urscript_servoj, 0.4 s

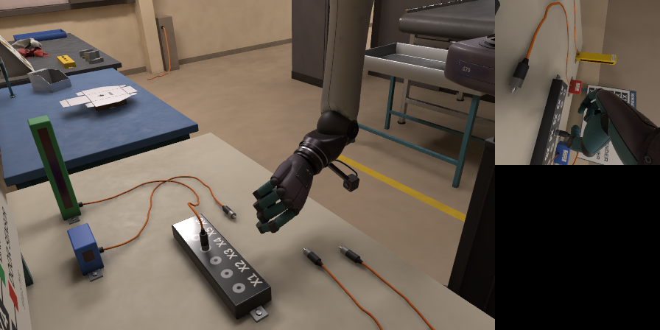R joints 23 70 14 102 -33 -52 -71, 636 -25 94, 76 -32 -57, 44 89 9, 14, tips 17 27 107, 17 68 108, 6 44 74, -10 40 65, -21 39 59. Torso joints 867. Base. Camera 849 473 501, -33 -81 -48, -91 41 -6
servoj([0.3959, 1.2230, 0.2475, 1.7869, -0.5755, -0.9128, -1.2308])
rq_move(218)
set_thumb([0.017, 0.027, 0.107])
set_index([0.017, 0.068, 0.108])
set_middle([0.006, 0.044, 0.074])
set_ring([-0.010, 0.040, 0.065])
set_little([-0.021, 0.039, 0.059])
set_torso([0.867])
set_base([0.000, 0.000, 0.0000])

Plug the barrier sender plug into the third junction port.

servoj([0.2645, 1.1547, 0.3242, 2.0042, -0.0141, -0.9944, -1.3131])
set_thumb([0.018, 0.026, 0.106])
set_base([0.000, 0.000, -0.0001])
